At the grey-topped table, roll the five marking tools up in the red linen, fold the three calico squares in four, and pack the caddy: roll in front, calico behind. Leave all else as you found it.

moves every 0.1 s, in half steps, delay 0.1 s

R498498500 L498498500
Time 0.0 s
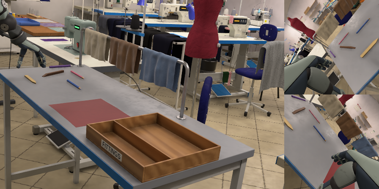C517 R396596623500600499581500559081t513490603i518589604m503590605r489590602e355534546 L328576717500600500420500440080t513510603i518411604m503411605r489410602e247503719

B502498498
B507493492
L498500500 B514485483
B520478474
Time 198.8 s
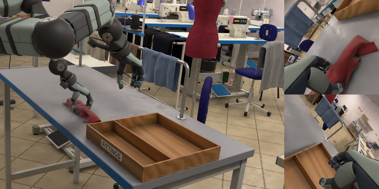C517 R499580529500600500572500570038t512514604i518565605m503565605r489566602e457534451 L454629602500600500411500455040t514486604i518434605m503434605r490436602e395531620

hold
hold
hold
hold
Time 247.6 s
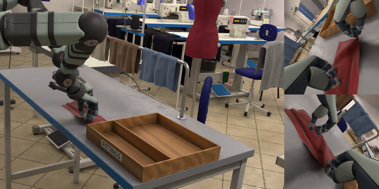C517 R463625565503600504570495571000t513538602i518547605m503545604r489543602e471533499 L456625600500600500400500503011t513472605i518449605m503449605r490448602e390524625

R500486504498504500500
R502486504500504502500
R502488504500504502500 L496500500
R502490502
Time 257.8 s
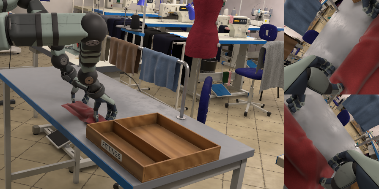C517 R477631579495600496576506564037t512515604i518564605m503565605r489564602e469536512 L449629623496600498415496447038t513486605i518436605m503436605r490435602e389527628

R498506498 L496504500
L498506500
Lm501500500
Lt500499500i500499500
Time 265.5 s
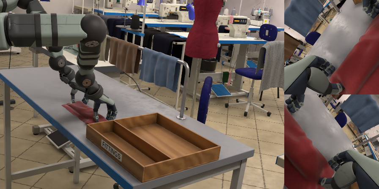C517 R477631579500600500577500564038t512514605i517565605m503565605r489564602e470537511 L449629623501600501415501447038t513486605i517435605m503436606r490435602e389527628

Lt501501500
hold
hold
hold
Lt501500500
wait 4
Lt501501500
hold
Rt502498500
hold
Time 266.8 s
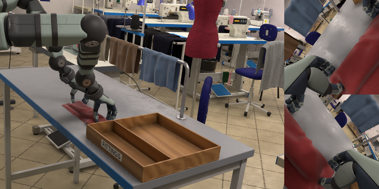C517 R477631579500600500577500564038t512514605i517565605m503565605r489564602e470537511 L449629623501600501415501447038t513486604i517435605m503436606r490435602e389527628

hold
hold
Rt502499500
Lt501500500
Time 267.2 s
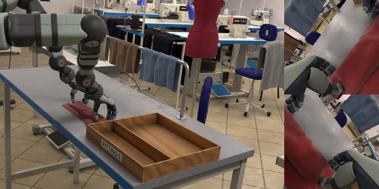C517 R477631579500600500577500564038t512514604i517565605m503565605r489564602e470537511 L449629623501600501415501447038t513486604i517435605m503436606r490435602e389527628

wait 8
Lt501500501m500499499
Rt502499501
hold
Rt501500501i500498500m501499500 Lt501499500i500501500m500501500r500501500
Rt501504500i500497500r500496500 Lt500496500i500502500r500504500
R496506498t501510498i500494499m500497499r500494500 Lt500499500i500501500m500500501r500501500
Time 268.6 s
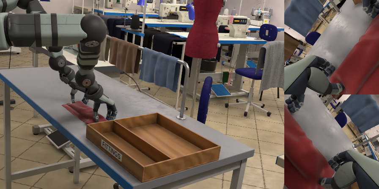C517 R477631579500600500577500564036t512515605i517563605m504564605r489564602e470537511 L449629622501600501415501447037t513485605i517436605m503436605r490436602e389527628

Rt501514497i500492499m500495499 Lt500497500i500501500r500502500
Rr500496500 L496506500t500499500i500501500m500501500r500500501
Rt500506499r500497500 Lt500497500m500501500r500502500
R496504498t500501501m500498501r500496500 L496504500t501492499i500504500m500502500r500504500
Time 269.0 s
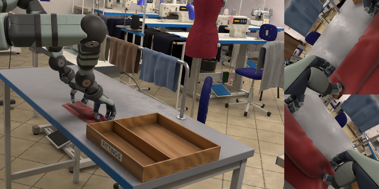C517 R477631579500600500577500564018t513527602i517557604m503560604r489558602e470537511 L449629622500600500415501447035t512485605i517437605m503436605r490438602e388527628

Rt500497501i500500501 Lt500499500i501500500m500501500r500500499
Rt500497501r500497500 Lm500502500r500498500
R496506498m500498500r500498500 Lm500501500
Rt500498501r500498500 Lt500501500i500501500m500502500r500500501
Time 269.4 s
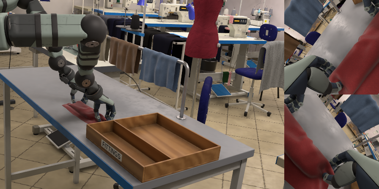C517 R477631579500600501577499564019t513526603i517556605m503558605r489554602e470537511 L449629622501600501415501447032t512482604i518438605m503438605r490437602e388527628

Rt500497501i500501500m500499500r500501500 L496506500t500497500i500502500m500501500r500504500
R494506495t500494501i500504500m500502500r500505500 Lt500500501i500501500m500501500r500501500
Rt500492501i500505500m500503500r500508500 Lt500500501
Rt500492501m500503500 Lt500501500
Rt500492501i501504500
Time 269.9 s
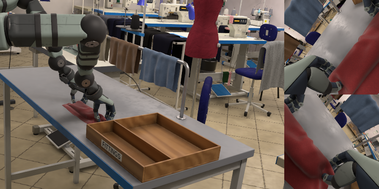C517 R476631579500600501577500564024t513523603i517559605m503560605r489559602e470537511 L449629622501600501415501447030t512481605i518439605m503439605r490439602e389527628

Ri501501500m500500501r500501500 L496506500t501500500i500501500m500501500r500501500
Rm500499500 L496504500
Rt500494501i500499500r500499500 Lt500496500i500502500r500503500
Rt500502501r500497500 Lt501491498i499505499m500503499r500506500
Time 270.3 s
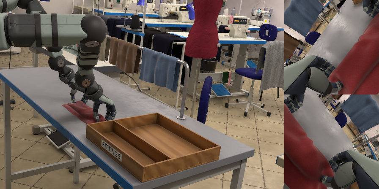C517 R476631579500600501577500564029t513519604i518561605m503560605r489561602e470537511 L449629622501600501415501447029t513481604i518440605m503440605r490439602e388527628

R496506496t501508499i499496499m500498499r500495500 Lt501487497i499507498m500504499
Rt501514497i499493499m500497499 L498506500t501491498i500505499r500504500
R498506498t501512497m500497499r500497500 Lt500498500i500501500m500501500r500503500
Rt500505499i500497500m500498500r500497500 Lt500502501
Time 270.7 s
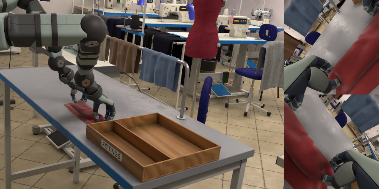C517 R476631578499600500577500564017t513528603i517556604m503558604r489556602e470537511 L449630622501600501415501447014t513471602i517446604m503443604r490445602e389528628

Rt500498501i500500501r500497500 Lt499504502r500502500
Rt499496502i500501501 Li500499501
R496504498t499496502m500499501r500498500 L496504500m500500501r500501500
R496506498r500498500 L496506500t500504501m500501501r500502500
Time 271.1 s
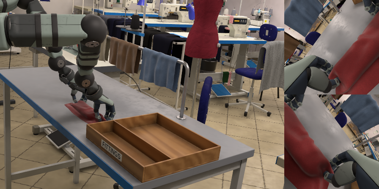C517 R476631579500600501577500564014t513529603i517554605m503556605r489553602e470537511 L449629622501600501415501447016t513472603i517445605m503443605r490447602e389527628

Rt500497501
Rt500495501i501502500r500501500 Lt500505501i500499500r500499500
Rt500493501i501503500m500502500r500505500 Lt500506501i500498500m500499500r500495500
R496506496t500491501i500504500m500503500r500507500 L494506497t500507501i500497500m500498500r500493500
Rt500491501 Lt500508501r500494500
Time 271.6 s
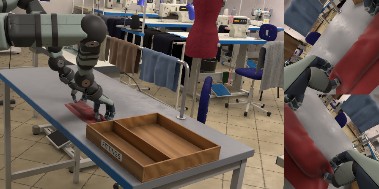C517 R476631579500600501577500564018t513527603i518557605m503557605r489556602e470537511 L449629622501600501415501447018t513474603i517443605m503443605r490445602e389527628

Rt500491501 Lt499508501m500498500
Ri500499500m500500501r501500500 L496504500i501500500m500499500r500499500
Rt500497501i500501500r500498500 Lt500507502i500501500m500501500
Rt500505500i500498500m500499500r500495500 Lt500503501i501500500m500501500r500502500
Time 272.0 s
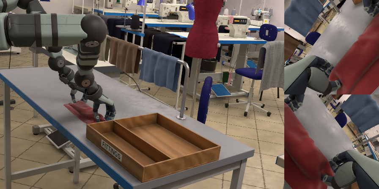C517 R476631579500600501577500564024t513522603i517558605m503558605r490558602e470537511 L449629622501600501415501447023t513478604i518442605m503442605r490441602e389527628

R496506496t501511498i500495499m500498499 L494506497t500495500i500503500m500502500r500505500
Rt501513497i500493499m500497499 L494506497t501489498i500506499m500503499r500505500
R498504498m500497499r500498500 Lt501489498m500503499r500504500
Rm500497500r500498500 Li499505499m500503499r500503500
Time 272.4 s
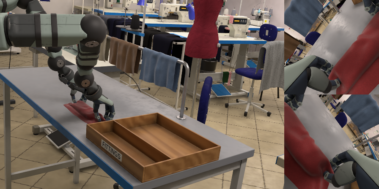C517 R476631578500600500577500564008t514533601i517553604m503555604r489554602e470537511 L448630622501600501415501447012t513470603i518447604m503445604r490446602e389527628

R496504498t500501500r500498500 Lt500498500i500502500r500503500
Rt499497501i500501500r500498500 Lt500502500m500501500r500503500
Rt499496502r500498500 Lt500503501i500499500r500503500
R496506498t499495502i500502501m500500501 Lt500504501i500499500
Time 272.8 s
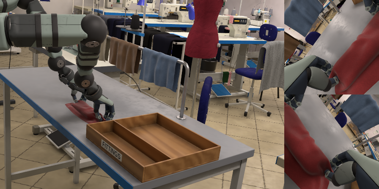C517 R476632578500600501577500564008t513532602i517552604m503554604r489551602e470537511 L449630622501600501415501447009t513469602i518448604m503446604r490450602e389527628

Rt500495502i500502501 L496506498m500500501
Rm500501501 Lt499504502i500499501
Rr500499500 Lt499505502
Rt500496501 L496506500i500499501
R496506498t500495502r500501500 Lt500506501i500498500r500499500
Rr500503500 L494506499r500497500
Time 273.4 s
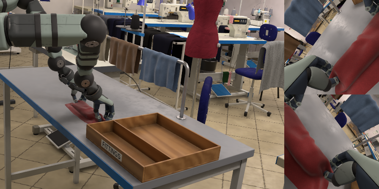C517 R476631578500600501577500564010t513531603i517553605m503554605r489550602e470537511 L449630622501600501415502447009t513469603i518448605m503446605r490451602e389527628

Rt499494502i500501501r500504500 Lr500495500
R494506495t500495502m500499501r500502500 Li500500501m500501500r500497500
R494506495t500498501m500499500r500499500 L494504497t500500501i500501500r500502500
Rt500505499i500497499m500498499r500496500 Lt500494499i500504499m500502499r500504500
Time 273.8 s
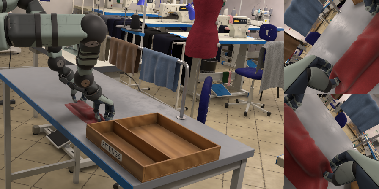C517 R476631578500600501577500564012t513530604i517554605m503553605r489553602e470537511 L448629622501600501415502447012t513472603i518446605m503447605r490447602e389527628

Rt501509497i500494498m500497498r500495500 L494506497t501489497i500507498m500503499
Rm500497499 Lt501490497m500503499r500503500
R496504498t501508497i500495498m500497499 Li500505499
Ri500496499 Lt500495499m500502500r500502500
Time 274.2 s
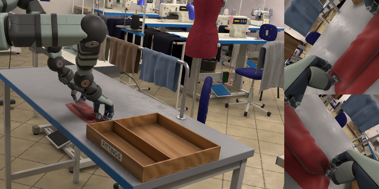C517 R476632578500600501577500564001t513537602i517550604m503551604r489548602e470537511 L448630622501600501415501447001t514464601i518451604m503450604r490452602e389527628

L494506497t500496499
R496504498 Lt500497499m500502500
R496506498t500504499 L494504497t500499500i500502500r500502500
Rt500502499i500498499m500499500 Lt500502501i500501500m500501500
Rt500501500i500499500r500499500 L496506498t499503501
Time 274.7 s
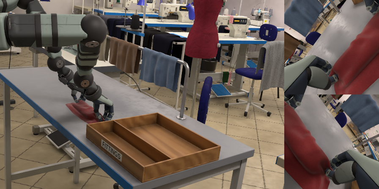C517 R476632578500600501577500564001t513537602i517550604m503550604r489548602e470537511 L448630622501600501415502447001t514464602i518451605m503451604r490454602e389527628

Ri500498500
Rt501505499i500496500m500498500 Lt499504501i500500501r500499500
Rt501506498i500496499 L494506497t499506502i500499501m500500501r500496500
Ri500495499 Lt500503501i500499500r500499500
R494506495t501507497m500497499r500499500 Lt500496499i500502499m500501500r500501500
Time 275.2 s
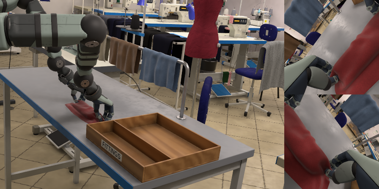C517 R476631578500600501577499564000t513537602i518549604m503550604r489547602e470537511 L448630622501600501415502447003t513467603i518451605m503451605r490452602e389527628

L494506497t501490497i500506498m500503499r500503500
hold
Lm500503499
Lt501492497i499506498r500501500
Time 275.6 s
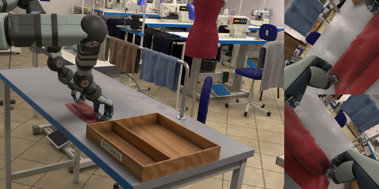C517 R475631578500600501577499564000t514537602i518550605m503549604r489546602e470537511 L448630622501600501415502447000t513464603i518452605m503451605r490455602e389527628

R494504497 L494506497m500503499
hold
R494506497
L492504497
R494506495 Lt501492497
hold
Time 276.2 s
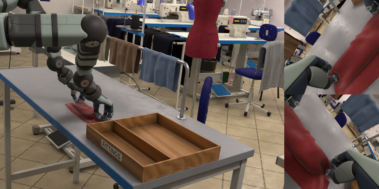C517 R475631578500600501577499564000t514537602i518550605m503549604r489546602e470537510 L448630621501600501415502447000t513464603i517451605m503452605r490455602e388527628

L496506500
Lm500503499
hold
R494506497
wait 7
R494502497 L496502500
R494498497 L496498500
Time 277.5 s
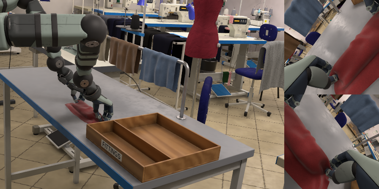C517 R475631578500600501577499564000t514537602i518550605m503549604r489546602e470537510 L448630621501600501415502447000t513464603i517452605m503452605r490455602e388527628

R496490498 L496492500r500501500
R498484498 L496484500i500507498
R500480500500500498500i499494498 L498480500500500498500
R500480500502500496500 L498480500502500496500t501492497m501503499
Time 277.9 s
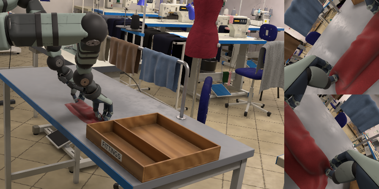C517 R475629577500600500577500564000t514537602i518550605m503549604r489546602e470535510 L447628622501600501415501447000t513463603i517452605m503453605r490456602e388525628

R500482502505500494500 L498480500505500494500t501491497
R502482500505500492500i500494498 L498480500505500492500
R504482500505500490500 L498482502505500490500
R502482500507500491500 L498484504505500492500i499508497r500501500
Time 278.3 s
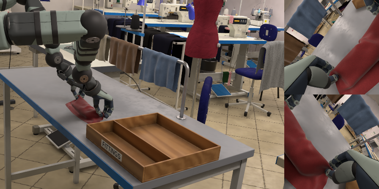C517 R476625578504600503576495564000t513537602i517550605m503549604r489546602e470533509 L448624622505600504416506447000t513463603i518451605m504453605r490456602e387522628

R502486502507500493500 L498486502505500494500
R502488500505500494500 L498488500503500494500
R502490500502500496500 L498490500503500494500i500508497
R500492500502500496500
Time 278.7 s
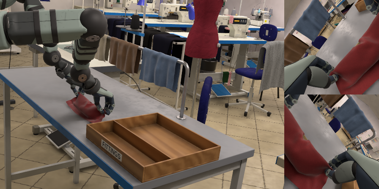C517 R477623578509599507576488564000t514537602i517550605m503549604r489546602e470532508 L448621622510599506416512447000t513463603i517451605m504453605r490457602e386521628

L498496500
R498498500 L498498500
hold
hold
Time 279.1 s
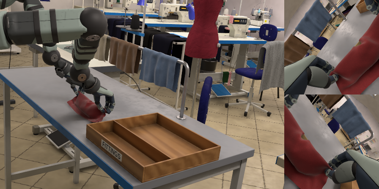C517 R477622578510599508576487564000t514537602i517550605m503549604r489546602e470532508 L448620622511599507416513447000t513463603i518451605m504453605r490457602e386521628

hold
hold
R498498498
L496498502
R500498498
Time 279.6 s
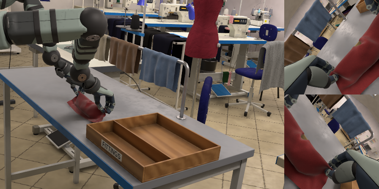C517 R477622578510599508576487564000t514537602i518550605m503549604r489546602e470532507 L448621623511599507416513447000t513463603i518451605m504453605r490457602e386521628

R500498498
R500498496 L496498502
hold
L496500502
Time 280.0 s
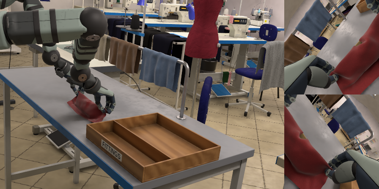C517 R478622578510599508576487564000t514537602i518550605m503549604r489546602e470532507 L447620623511599507416513447000t513463603i518451605m504453605r490457602e386521628

R498500496
R500500496 L496498502
L496498504
R500498496
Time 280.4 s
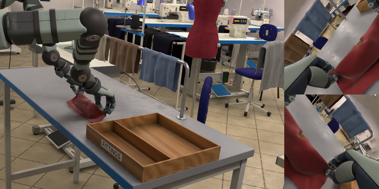C517 R478622578510599508576487564000t514537602i518550605m503549604r489546602e470532507 L447620623511599507416513447000t513463603i518451605m504453605r490457602e385521629

hold
L496498502
R500498496
L496498504
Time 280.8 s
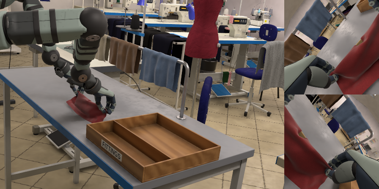C517 R478622577510599508576487564000t514537602i518550605m503549604r489546602e470532506 L447620624511599507416513447000t513463603i518451605m504453605r490457602e385521629

hold
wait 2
Rt501511496i499492497m500496499 Lt501487494i499510496m500505498
Rt501512495i499491497 Lt501486494i499511496
Rr500499500
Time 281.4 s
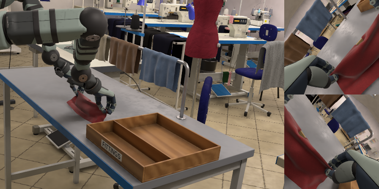C517 R478622577510599508576487564000t514537602i517550605m503548605r489546602e470532506 L447620624511599507416513447000t513463603i518451605m504454605r490457602e385521629

Rt501513494i500490496m501496498
Lt501486493
Rr500499500 Li499512495
R500498496 L496498502
hold
